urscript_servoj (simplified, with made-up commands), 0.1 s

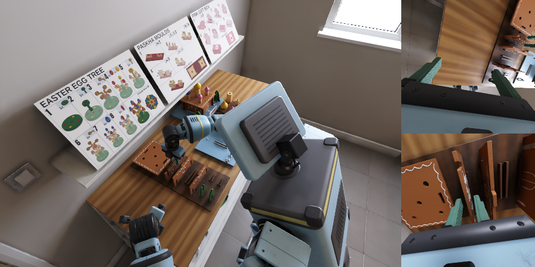R joints 124 -4 -94 47 -83 90 -39, 616 19 938, 0 1 -100, -100 -1 0, 26. L joints 123 78 -73 116 105 -85 46, 463 343 1039, 26 -31 -91, 5 -94 33, 110. Torso joints 379. Base. Camera 154 500 1858, 36 -57 -74, -86 -51 -1
right: servoj([2.1723, -0.0614, -1.6396, 0.8284, -1.4465, 1.5720, -0.6889])
right: rq_move(196)
left: servoj([2.1515, 1.3545, -1.2752, 2.0187, 1.8240, -1.4823, 0.8005])
left: rq_move(0)
set_torso([0.379])
set_base([0.000, 0.000, 0.0000])

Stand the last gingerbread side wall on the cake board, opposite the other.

right: servoj([2.1499, -0.0590, -1.6494, 0.8344, -1.4574, 1.5495, -0.6871])
set_base([0.000, 0.000, -0.0001])
